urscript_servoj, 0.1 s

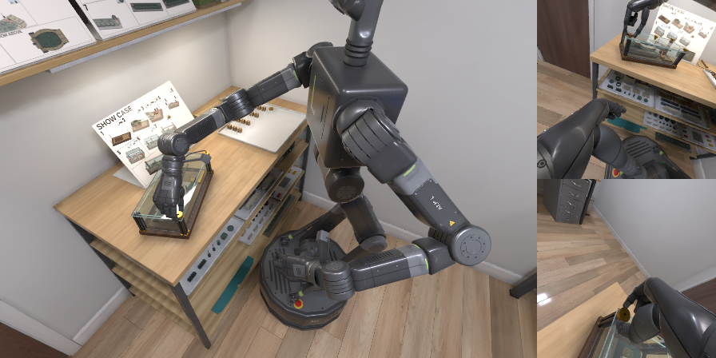R joints 63 2 -68 61 74 -58 -30, 514 130 128, 3 4 -100, 21 98 4, 13, tips 14 27 124, 16 66 125, 7 44 71, -10 42 63, -21 40 57. L joints -51 27 27 123 86 -63 -6, 154 259 54, -21 -73 -66, -97 9 21, 96, tips 15 12 123, 21 -106 124, 4 -106 125, -13 -107 122, -28 -104 102. Torso joints 395. Base. Camera 286 685 804, -8 -71 -70, -99 10 1
servoj([1.0941, 0.0319, -1.1854, 1.0666, 1.2864, -1.0058, -0.5268]) # right
rq_move(220) # right
set_thumb([0.014, 0.027, 0.124]) # right
set_index([0.016, 0.066, 0.125]) # right
set_middle([0.007, 0.044, 0.071]) # right
set_ring([-0.010, 0.042, 0.063]) # right
set_little([-0.021, 0.040, 0.057]) # right
servoj([-0.8832, 0.4631, 0.4671, 2.1467, 1.5073, -1.0966, -0.1014]) # left
rq_move(0) # left
set_thumb([0.015, 0.012, 0.123]) # left
set_index([0.021, -0.106, 0.124]) # left
set_middle([0.004, -0.106, 0.125]) # left
set_ring([-0.013, -0.107, 0.122]) # left
set_little([-0.028, -0.104, 0.102]) # left
set_torso([0.395])
set_base([0.000, 0.000, 0.0000])

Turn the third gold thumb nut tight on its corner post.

servoj([1.0941, 0.0322, -1.1856, 1.0674, 1.2856, -1.0053, -0.5255]) # right
rq_move(210) # right
set_thumb([0.010, 0.025, 0.124]) # right
set_index([0.020, 0.069, 0.125]) # right
set_ring([-0.010, 0.042, 0.062]) # right
set_little([-0.022, 0.040, 0.057]) # right
set_base([0.000, 0.000, 0.0002])
